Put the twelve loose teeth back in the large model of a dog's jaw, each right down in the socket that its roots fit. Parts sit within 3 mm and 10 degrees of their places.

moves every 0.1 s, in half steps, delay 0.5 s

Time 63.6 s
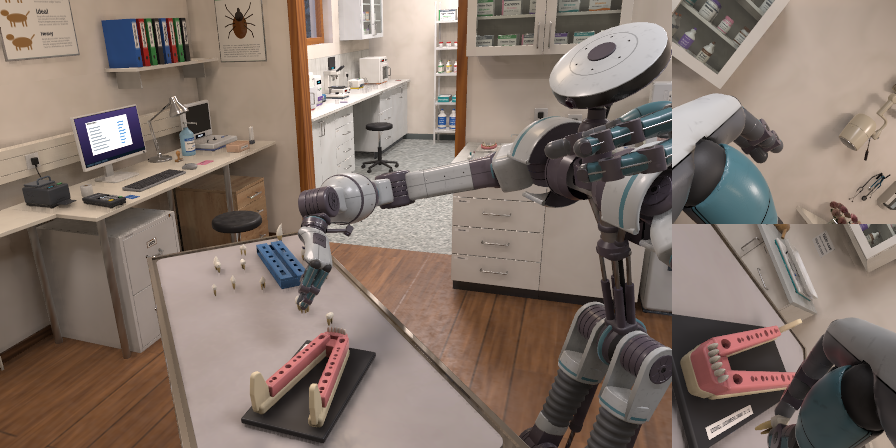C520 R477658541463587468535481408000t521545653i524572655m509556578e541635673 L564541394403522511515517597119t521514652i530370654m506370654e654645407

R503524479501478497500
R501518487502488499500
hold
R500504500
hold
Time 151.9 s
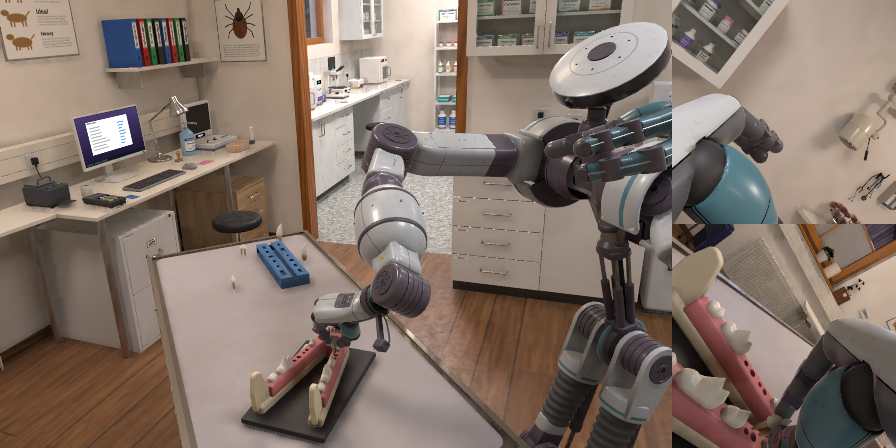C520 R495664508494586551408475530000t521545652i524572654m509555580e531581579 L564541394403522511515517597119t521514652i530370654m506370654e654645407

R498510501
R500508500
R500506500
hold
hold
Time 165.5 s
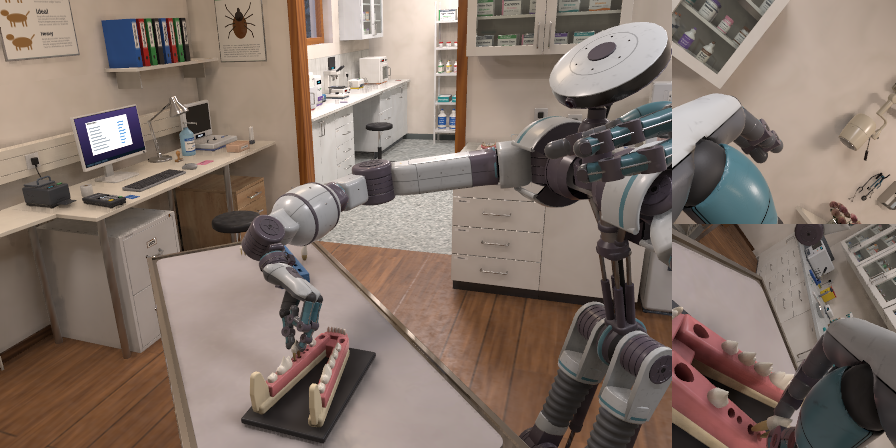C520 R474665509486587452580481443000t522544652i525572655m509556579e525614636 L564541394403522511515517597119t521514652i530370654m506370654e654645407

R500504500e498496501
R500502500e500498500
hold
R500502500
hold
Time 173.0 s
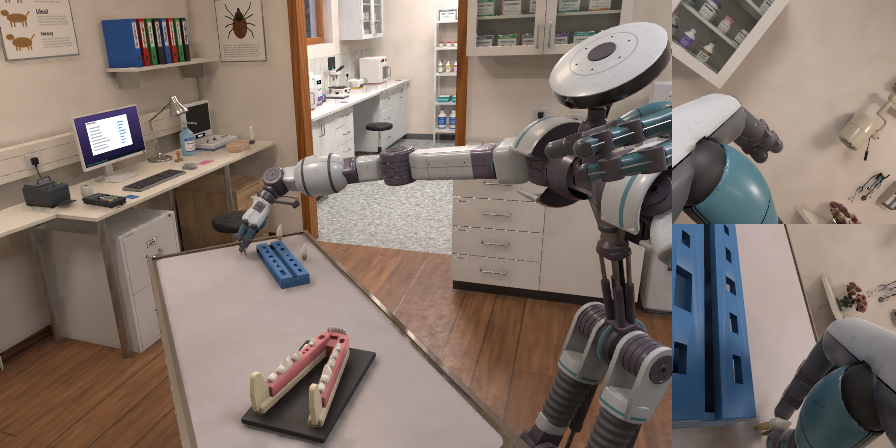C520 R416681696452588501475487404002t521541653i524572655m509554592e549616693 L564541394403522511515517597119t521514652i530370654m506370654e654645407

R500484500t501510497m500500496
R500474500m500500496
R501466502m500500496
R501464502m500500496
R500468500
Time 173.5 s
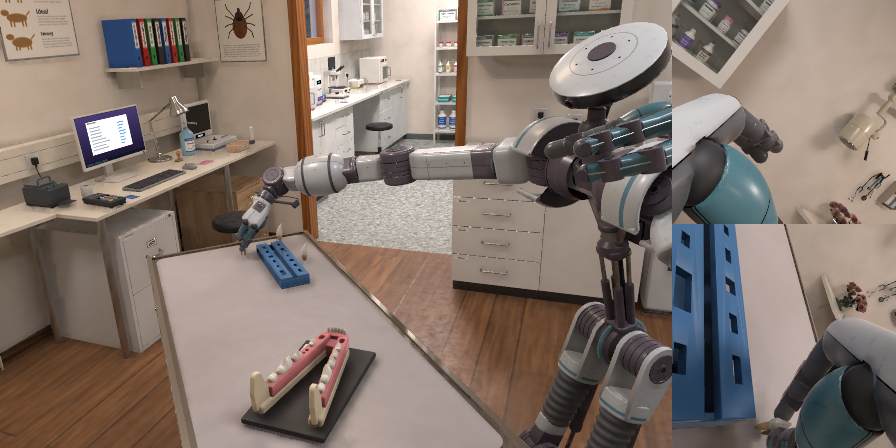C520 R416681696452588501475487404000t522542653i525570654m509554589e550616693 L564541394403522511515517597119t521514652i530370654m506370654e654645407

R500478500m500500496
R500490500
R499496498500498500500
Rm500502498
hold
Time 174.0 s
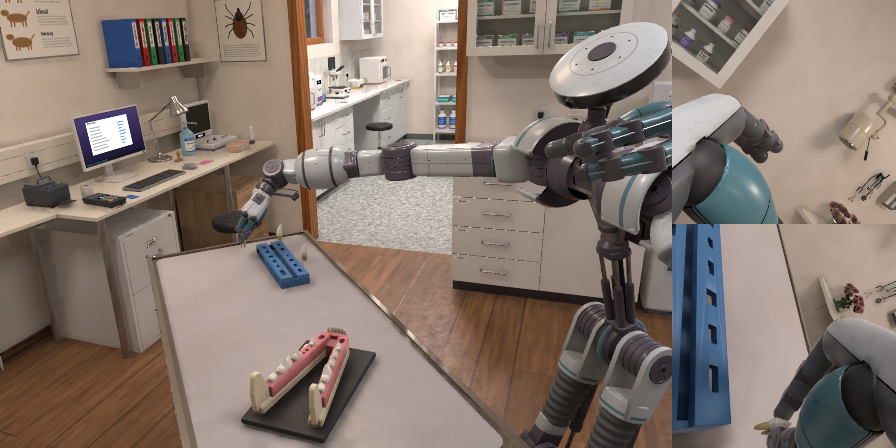C520 R416673696452588501475487404000t522543653i525570654m509554583e551613695 L564541394403522511515517597119t521514652i530370654m506370654e654645407

R500498500
R502490496
R505478487500498500500
R511456470500494500500
R518442452500490500500
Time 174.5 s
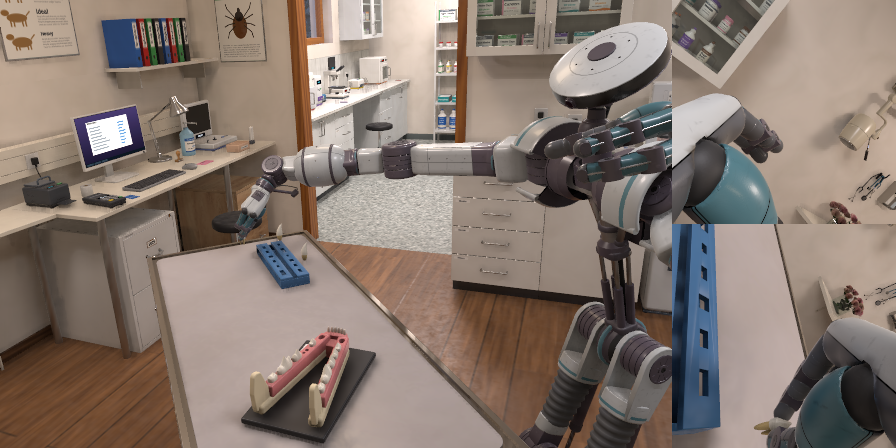C520 R416671696452588500476487404000t522543653i525570654m509555579e551612695 L564541394403522511515517597119t521514652i530370654m506370654e654645407

R525446430500486500500e527470532
R531462411500484500500e525476529
R537482395499480498500e523488523
R540494385499478498500e517496518
R544506380500476500500e508500512
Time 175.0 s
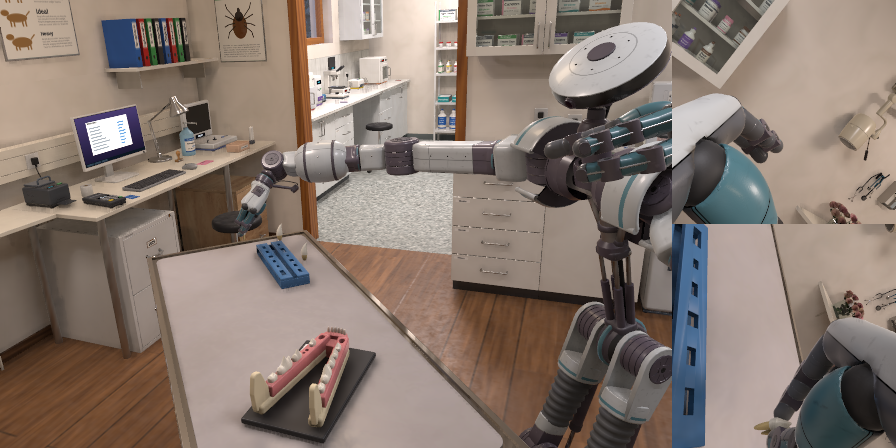C520 R418663690452588499480488403000t522543653i525570654m509556579e555608700 L564541394403521511515517597119t521514652i530370654m506370654e654645407

R543498379500476500500e505500504
R544496376500476500500e498500497
R544502376499476498500e492502491
R544504376499476498500e487502487
R541500375500474500500e479502480
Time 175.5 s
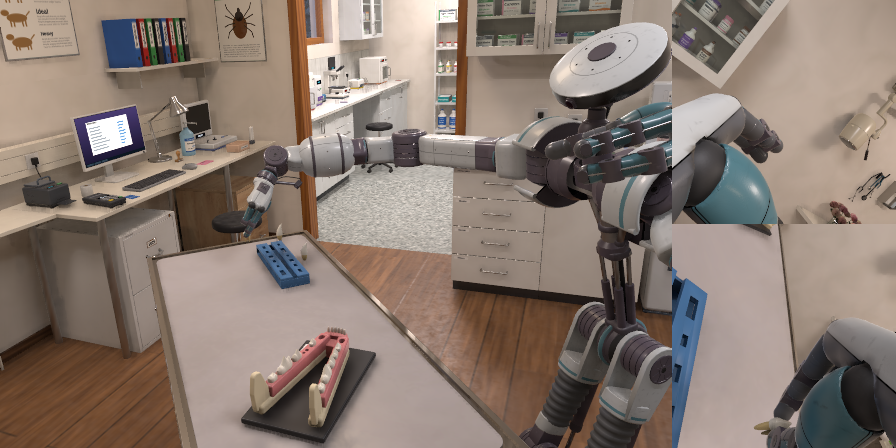C520 R427658665453588492495489401000t522543653i525570654m509556579e560605706 L564541394403522511515517597119t521514652i530370654m506370654e654645407

R542500377500474500500e477502477
R541500380499476498500e475502474
R542498377499478498500e471502469
R542498377500478500500e469502465
R542502377500476500500e467504459
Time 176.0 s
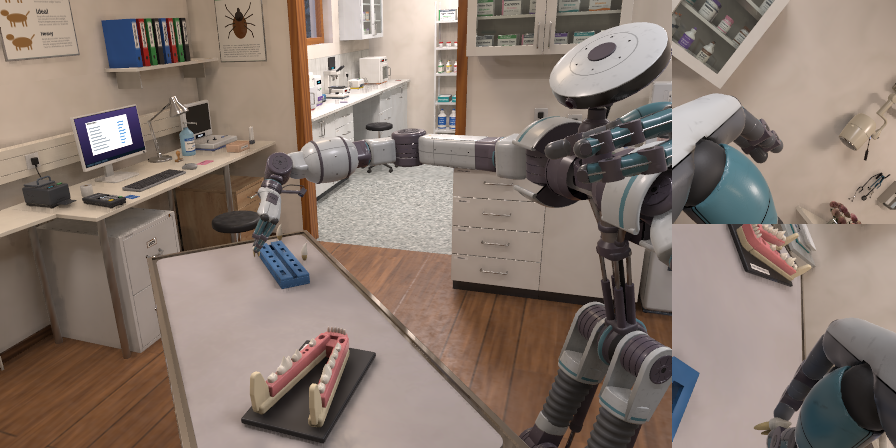C520 R439658628455588482518490402000t522543653i525570654m509556579e558605704 L564541394403522511515517597119t521514652i530370654m506370654e654645407

R543502379500476500500e464504454
R542498377498476501500e463504450
R542502377498476501500e460504445
R542502377500476500500e458504439
R542500377500476500500e458504434
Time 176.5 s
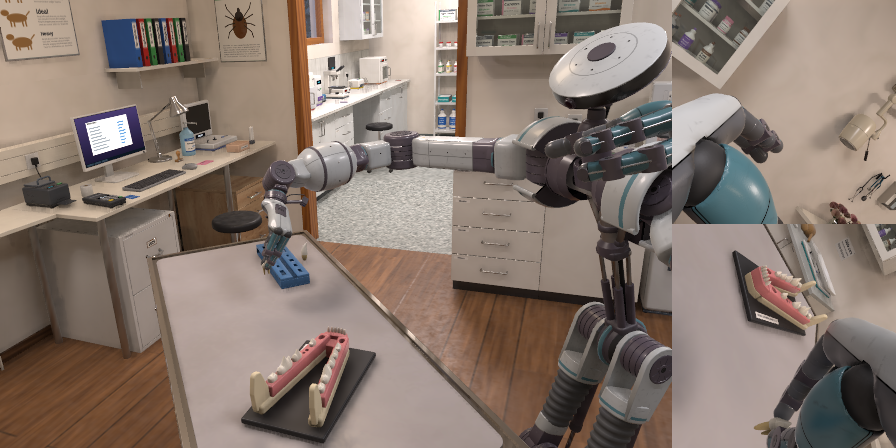C520 R450658599459588475536490407000t522543653i525570654m509556579e552605698 L564541394403522511515517597119t521514652i530370654m506370654e654645407

R542498377500478500500e459504429
R543500379500478500500e461504425
R541498380500478500500e462504419
R540500381500478500500e464504416
R540502388498478501500e468504418
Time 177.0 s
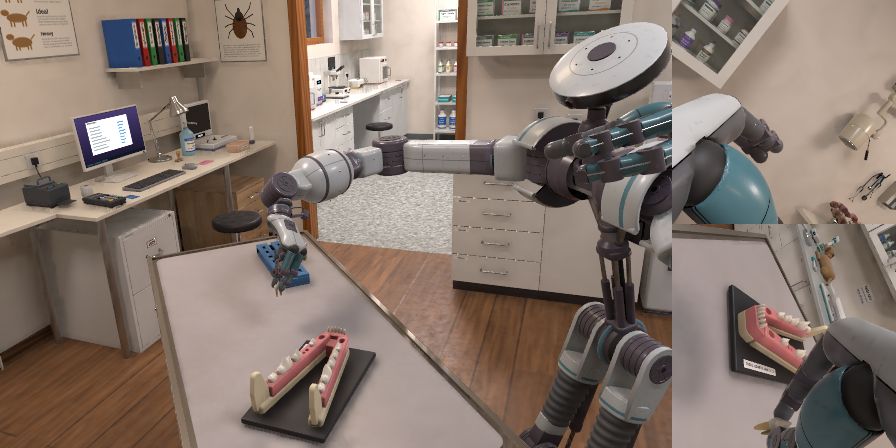C520 R461658566465588467556491418000t522543653i525570654m509556579e542606684 L564541394403522511515517597119t521514652i530370654m506370654e654645407

R534504401498480501500e474504423
R526512421500486500500
R520522440500490500500
R514524464498494501500
R508518480498496501500
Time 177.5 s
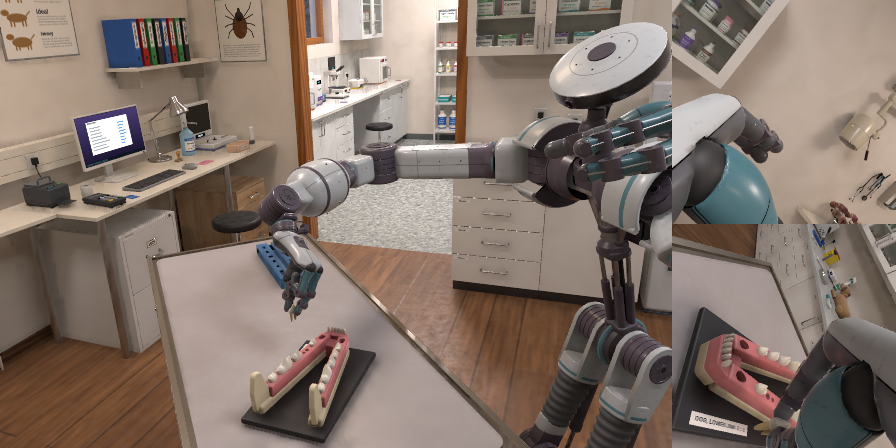C520 R474658531473588460573491432000t522543653i525570654m509556579e530607659 L564541394403522511515517597119t521514652i530370654m506370654e654645407

hold
hold
hold
R500502500
hold
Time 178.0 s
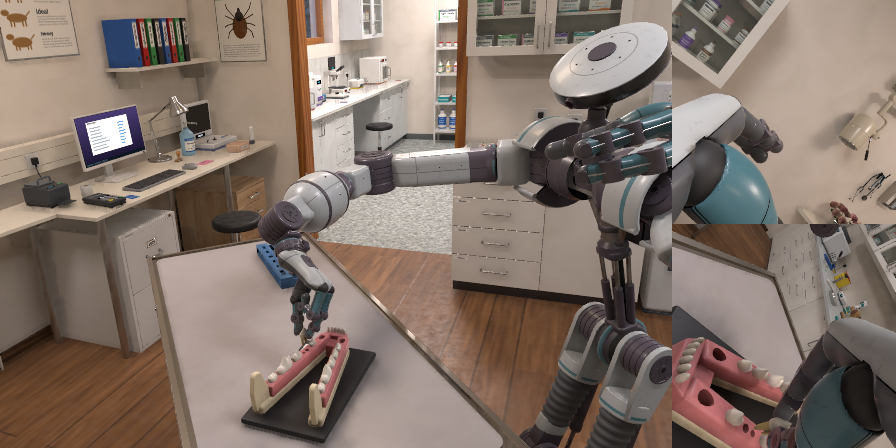C520 R479663517477587457579491439000t522543653i525570654m509556579e527610647 L564541394403522511515517597119t521514652i530370654m506370654e654645407

hold
R500502500
R500506500
R500508500
R500510500
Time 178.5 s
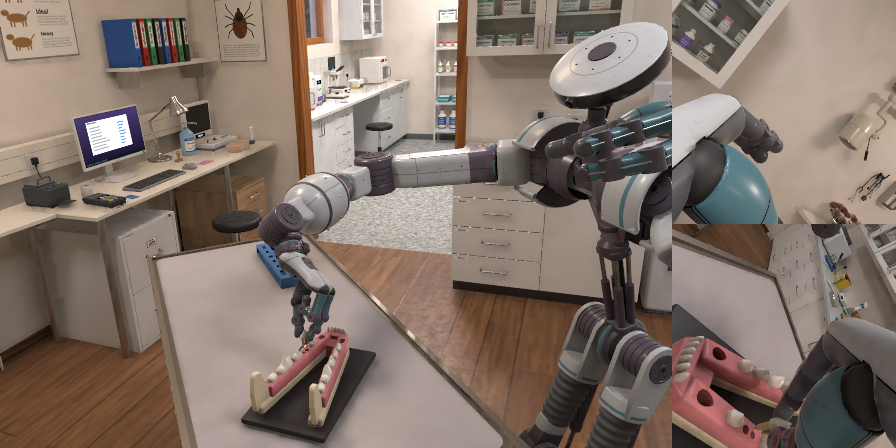C520 R479663516477587457579491439000t522543653i525570654m509556579e527610647 L564541394403522511515517597119t521514652i530370654m506370654e654645407

R500510500
R500514500
R500514500e499500498
R500516500
R500514500
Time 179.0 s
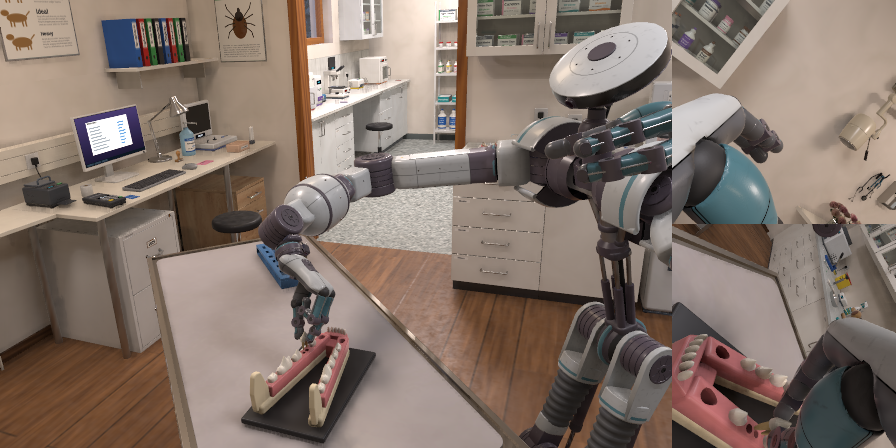C520 R479664516477587457579491439000t522543653i525570654m509556579e527611647 L564541394403522511515517597119t521514652i530370654m506370654e654645407

R501518502
R500512500
R500508500
R500504500
R500504500
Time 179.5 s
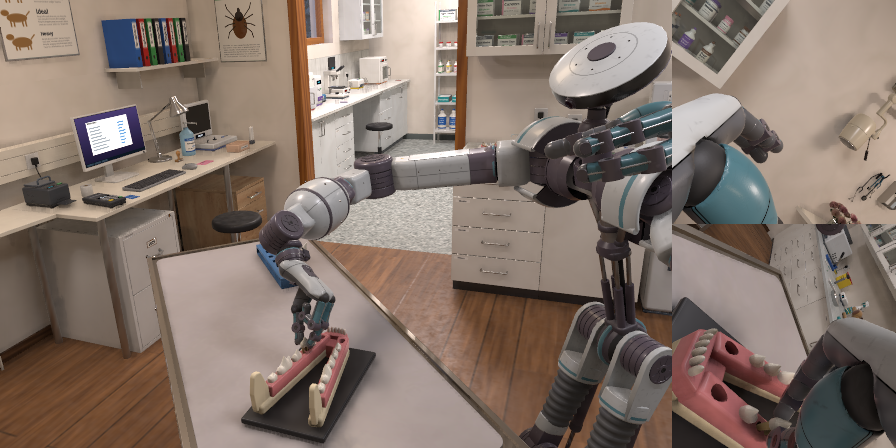C520 R479668516477587457579491439000t522543653i525570654m509556579e527613647 L564541394403522511515517597119t521514652i530370654m506370654e654645407

R500502500
Rt502510498i501492498
hold
hold
R500498500503500498500t502507498i501493498
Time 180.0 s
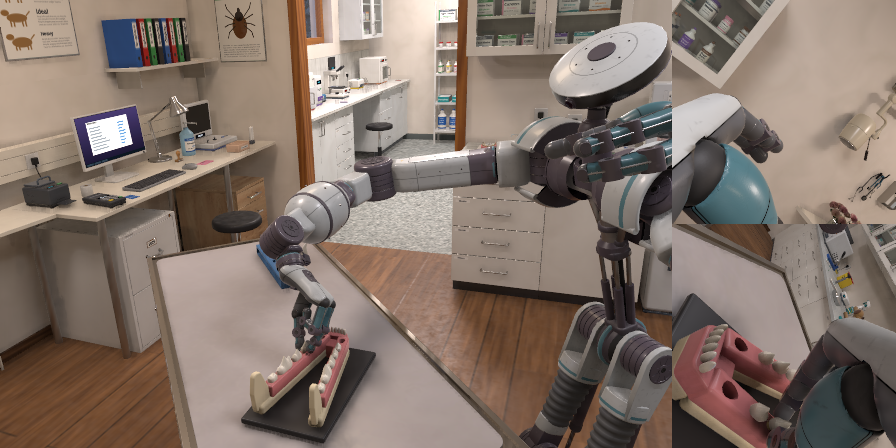C520 R479670516477587457579491439000t522543653i525570654m509556579e527614647 L564541394403522511515517597119t521514652i530370654m506370654e654645407

R500498500505500497500t500502499i500497499
R499496498505500497500t500499500i500500499
R499498498505500497500i500501500
Rt500499500
Ri500501500
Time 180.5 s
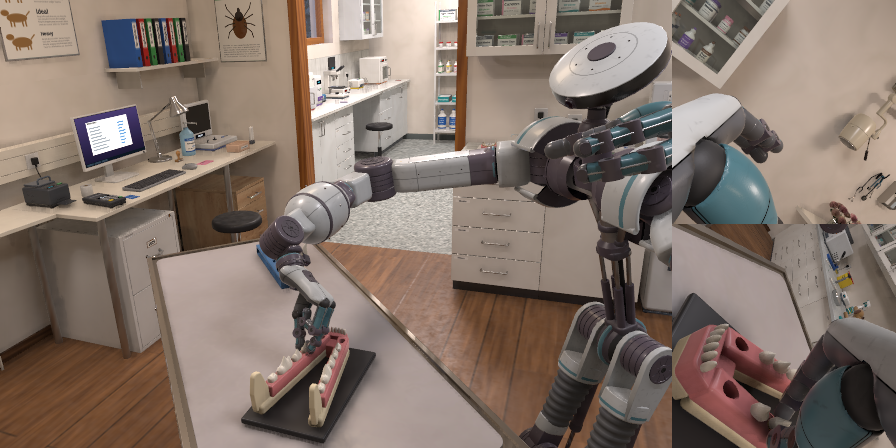C520 R479671516477588458579491439000t522544653i524571655m509556579e527614646 L564541394403522511515517597119t521514652i530370654m506370654e654645407

Rt500497500i500503500
Rt500496500i499504500
R500498500i499504500m500500502
R501490504t500499500i499503500
R500480514498502501500m500499508
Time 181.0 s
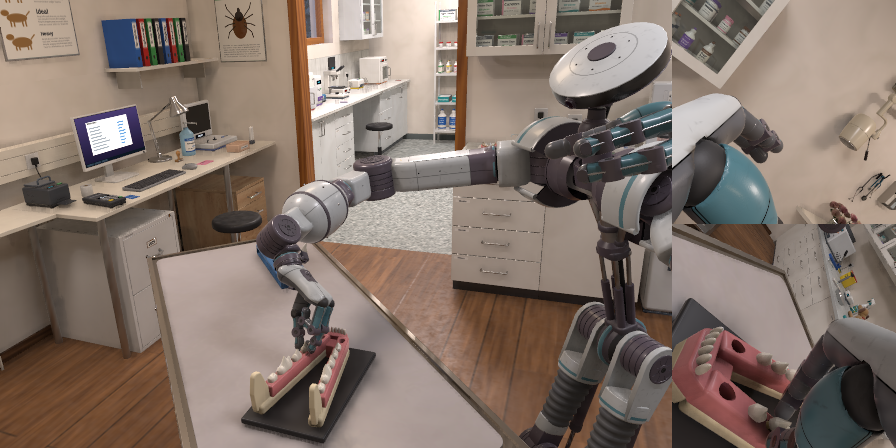C520 R479670516479590461579491439003t522541653i524573655m509556579e526613644 L564541394403522511515517597119t521514652i530370654m506370654e654645407

R498462533498506501500m500497508e507476539
R498450550498510501500m500499508e512468557
R496454575498514501500t500499500m499500506e521472580
R497476594497518499500m499501504e531486595
R495492613499522498500m500500503e543492609
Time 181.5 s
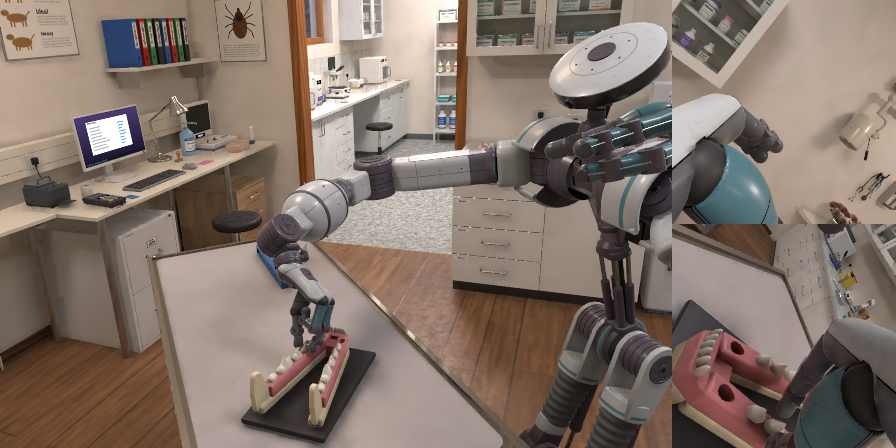C520 R479669517479589461579492439009t521538653i523578655m509556581e526612645 L564541394403522511515517597119t521514652i530370654m506370654e654645407

R493494624497524499500t500499500i500501500m500500502e551492613
R493500631498524501500t500497500i500504500e558494613
R493502631500526500500t500497500e563496607
R494496630500526500500e567492602
R494500630499526498500e570494595
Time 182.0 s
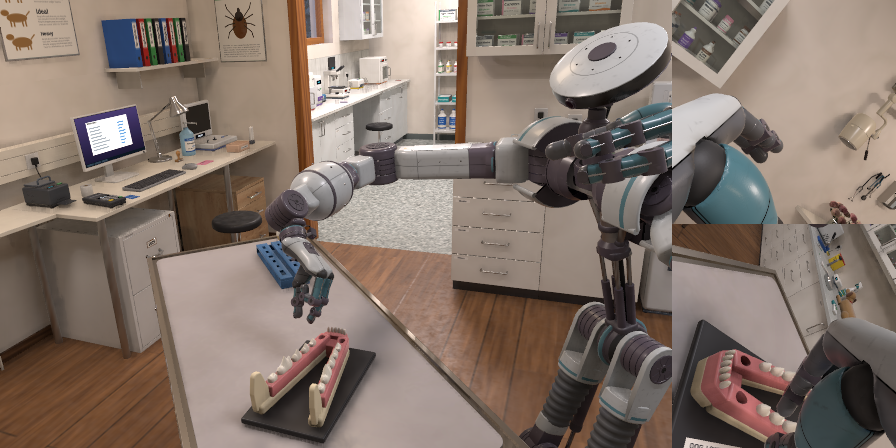C520 R478660535473589462570491429009t521537653i523578655m508554592e531606662 L564541394403521511515517597119t521514652i530370654m506370654e654645407

R494502630499524498500e571496587
R491498629500524500500e574492580
R491500629502524499500e574492573
R493504631501526497500e574494566
R493500628499526498500e576494562
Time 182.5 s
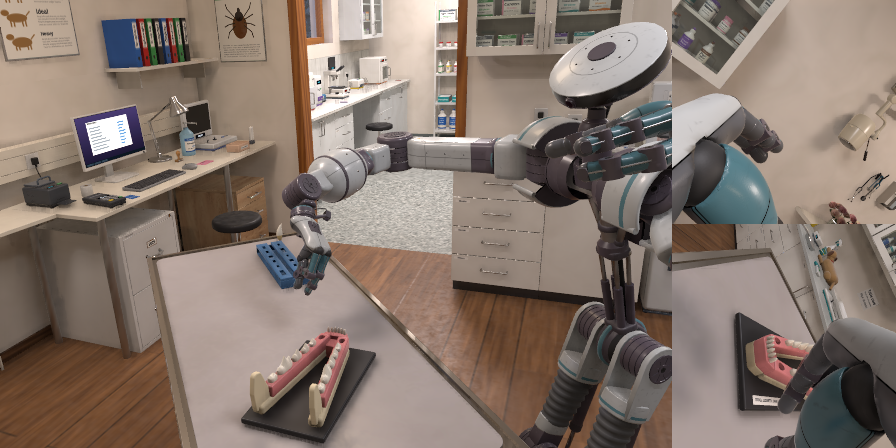C520 R476660573464588470549491414014t521534653i523582655m508554593e551604696 L564541394403522511515517597119t521514652i530370654m506370654e654645407

R493498628500526500500e574494556
R494502630502526499500e570496549
R491500629501526497500e569496545
R491498629499526498500e568494539
R491500629500524500500
